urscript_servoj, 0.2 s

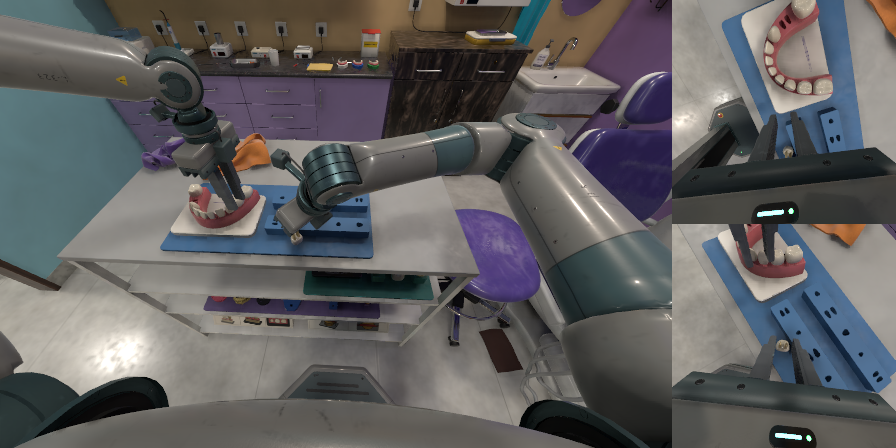R joints 88 12 -87 127 -118 81 66, 473 121 83, 32 38 -87, 77 -64 1, 29. L joints 128 48 -126 120 -72 72 142, 511 266 128, 0 -1 -100, 98 -18 1, 25. Torso joints 651. Base. Camera 132 5 511, 63 3 -77, 5 -100 0
servoj([1.5306, 0.2114, -1.5220, 2.2133, -2.0576, 1.4071, 1.1461]) # right
rq_move(197) # right
servoj([2.2268, 0.8334, -2.2004, 2.1025, -1.2520, 1.2603, 2.4712]) # left
rq_move(205) # left
set_torso([0.651])
set_base([0.000, 0.000, 0.0000])

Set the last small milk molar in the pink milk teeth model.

servoj([1.5040, 0.2122, -1.5438, 2.2134, -2.0962, 1.4013, 1.1483]) # right
set_base([0.000, 0.000, -0.0005])
